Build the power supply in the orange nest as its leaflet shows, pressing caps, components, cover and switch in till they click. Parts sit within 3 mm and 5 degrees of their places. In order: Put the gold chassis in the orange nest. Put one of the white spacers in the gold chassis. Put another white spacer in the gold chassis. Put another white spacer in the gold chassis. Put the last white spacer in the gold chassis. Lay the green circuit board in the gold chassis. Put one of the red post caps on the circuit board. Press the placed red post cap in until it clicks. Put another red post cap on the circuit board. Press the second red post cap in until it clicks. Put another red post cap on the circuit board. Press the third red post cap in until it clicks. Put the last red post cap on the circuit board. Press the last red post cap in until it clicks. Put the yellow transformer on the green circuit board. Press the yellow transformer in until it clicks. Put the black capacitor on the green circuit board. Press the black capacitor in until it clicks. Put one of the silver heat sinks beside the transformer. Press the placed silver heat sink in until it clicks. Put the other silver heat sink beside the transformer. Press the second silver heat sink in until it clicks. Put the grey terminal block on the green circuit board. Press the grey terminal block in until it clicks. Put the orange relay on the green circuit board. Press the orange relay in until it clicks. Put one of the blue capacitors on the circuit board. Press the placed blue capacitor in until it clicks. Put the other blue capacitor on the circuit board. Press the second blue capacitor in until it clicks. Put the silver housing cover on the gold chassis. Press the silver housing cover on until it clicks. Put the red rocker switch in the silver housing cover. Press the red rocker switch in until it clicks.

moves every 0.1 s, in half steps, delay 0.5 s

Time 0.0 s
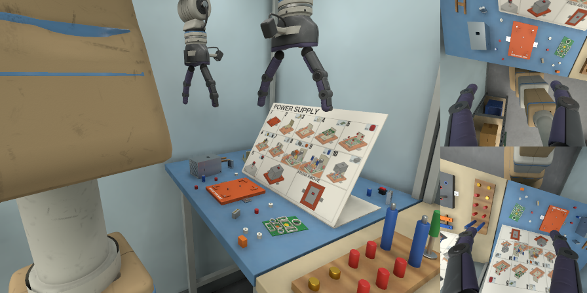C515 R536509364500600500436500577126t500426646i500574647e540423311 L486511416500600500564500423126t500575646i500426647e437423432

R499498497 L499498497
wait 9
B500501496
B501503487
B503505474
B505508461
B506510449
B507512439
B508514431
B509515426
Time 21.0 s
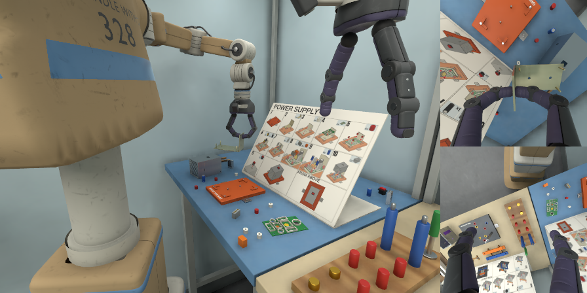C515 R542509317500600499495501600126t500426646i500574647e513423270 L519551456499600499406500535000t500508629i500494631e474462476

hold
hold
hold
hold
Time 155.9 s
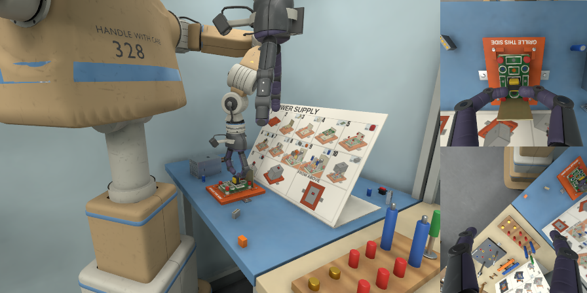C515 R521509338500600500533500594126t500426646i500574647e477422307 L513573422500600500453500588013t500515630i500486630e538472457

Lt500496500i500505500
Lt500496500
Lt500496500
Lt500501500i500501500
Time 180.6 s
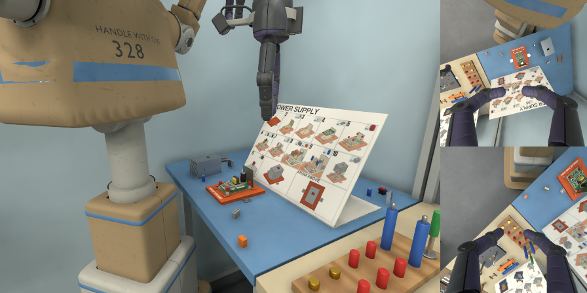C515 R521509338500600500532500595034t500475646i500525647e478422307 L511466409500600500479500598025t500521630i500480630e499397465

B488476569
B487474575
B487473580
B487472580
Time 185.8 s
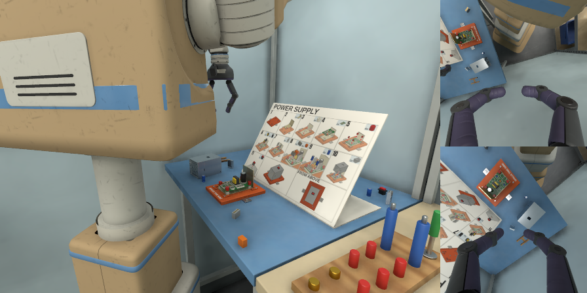C515 R502524452500600500405500531034t500475646i500525647e537445413 L431481441500600500402500479025t500521630i500480630e376414437

Re496520498 Le503522493
R499500497
L500498496
hold
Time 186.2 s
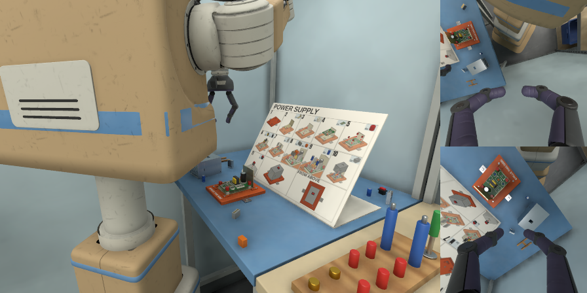C515 R502533452500600500405500531034t500475646i500525647e537454414 L431490442500600500402500479025t500521630i500480630e377423437

hold
R504512510e492502503
R511530526500504500500e484504508
R517554548500518500500e470512515
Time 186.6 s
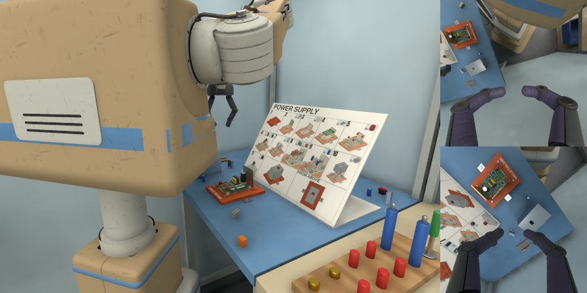C515 R501534452500600500405500531034t500475646i500525647e537457414 L431491441500600500402500479025t500521630i500480630e377426436

R522574566502532501500e459530526
R524586573502540501500
R524588571503542499500
R524584558503536499500
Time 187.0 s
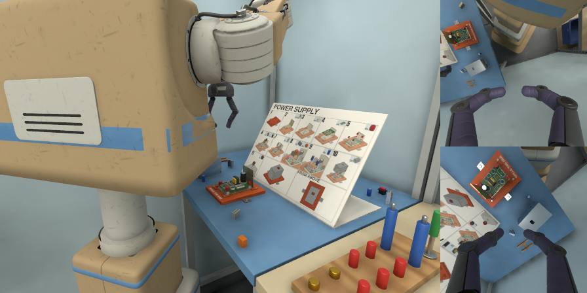C515 R503537455500600499405500532034t500475646i500525647e535457414 L431492441500600500402500479025t500521630i500480630e377426436

R520574541504528500500
R512558522504516500500
R506538507503506499500
R501518498
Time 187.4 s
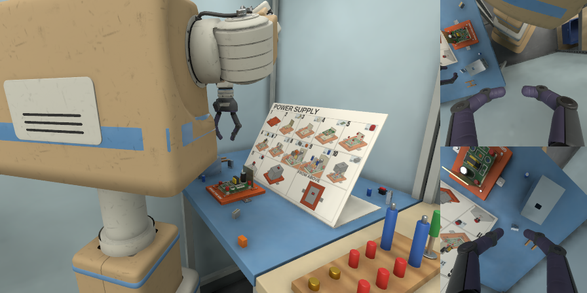C515 R508555469500600499417501555034t500475646i500525647e526468421 L431492441500600500402500479025t500521630i500480630e377426436

hold
hold
hold
hold
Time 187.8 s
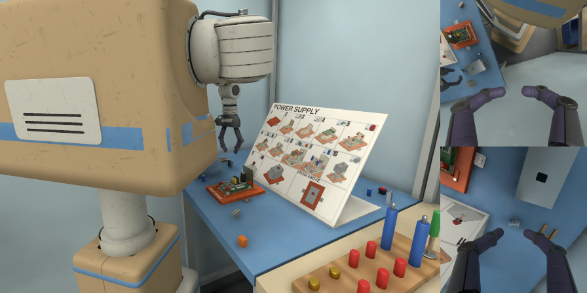C515 R510567476500600500425500566034t500474646i500525647e520479424 L431492441500600500402500479025t500521630i500480630e377426436

hold
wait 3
R500504494500498500500
R500512494500496500500
R500522494
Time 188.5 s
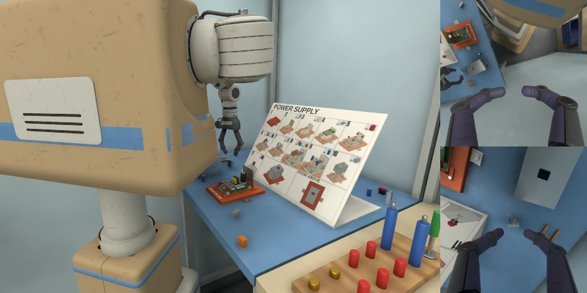C515 R510568476500600500425500566034t500474646i500525647e521480424 L431492441500600500402500479025t500521630i500480630e377426436

R500526496500498500500
R499526497
R500522496t500505500i500495500
R500516496
R500510496t500505500i500495500
Rt500505500i500495500
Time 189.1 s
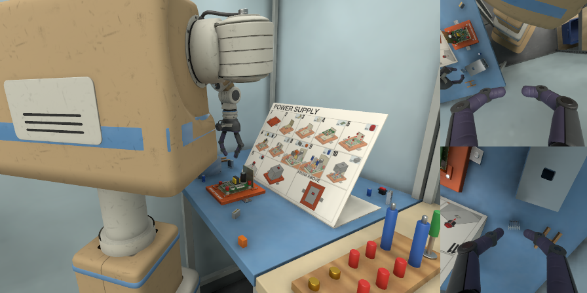C515 R510572475500600500423500564034t500474646i500525647e520483424 L431492441500600500402500479025t500521630i500480630e377426436

R502498496t500505500i500495500
Rt500505500i500495500
Rt500502499i500496499
Rt500505498i500491497
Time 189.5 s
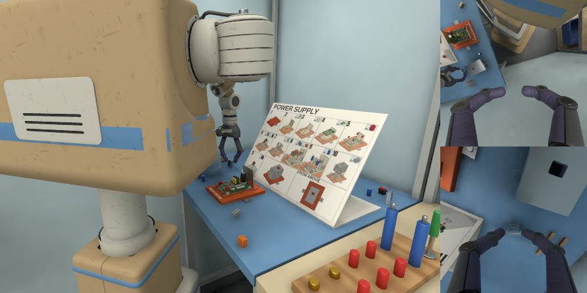C515 R510577475500600500423500564026t500479646i500522647e519486424 L431492441500600500402500479025t500521630i500480630e377426436

Rt500508496i500486494
R500500496
R500502496t500510497i500486495
Rt500510497
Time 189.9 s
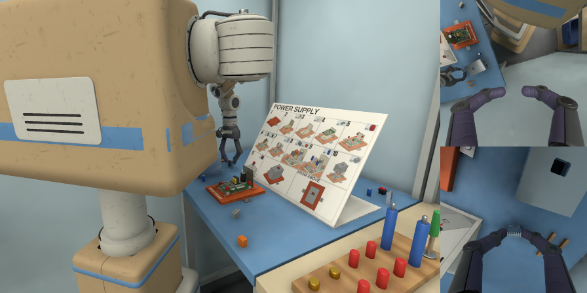C515 R510577476500600500423500564021t500482647i500519647e519486424 L431492441500600500402500479025t500521630i500480630e377426436

Ri500487496
hold
hold
R500492496
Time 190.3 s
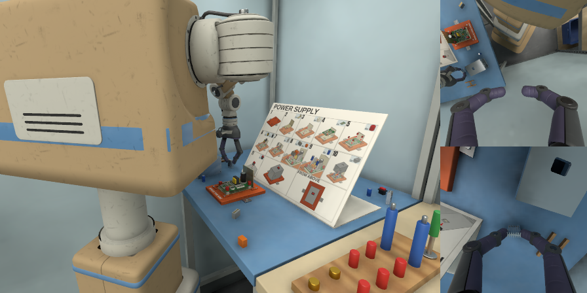C515 R510577476500600500423500564019t500482646i500518646e519486424 L431492441500600500402500479025t500521630i500480630e377426436

R500484494
R503474493500496500500
R506464485500492500500
R508456460500480500500
R512452431500466500500
R508452408499452502500
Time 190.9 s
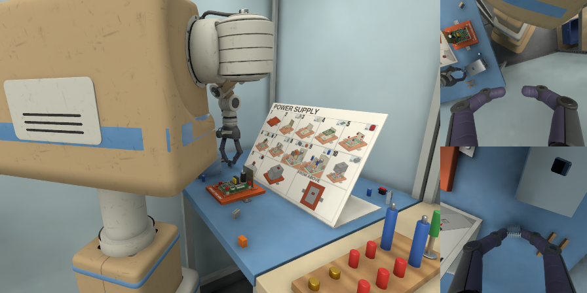C515 R510577476500600500423500564019t500483646i500518647e519485424 L431492441500600500402500479025t500521630i500480630e377426436

R502456397499442502500
R496462390498436499500e561450463
R493468387498432499500e548454464
R495476383496430500500e543462464
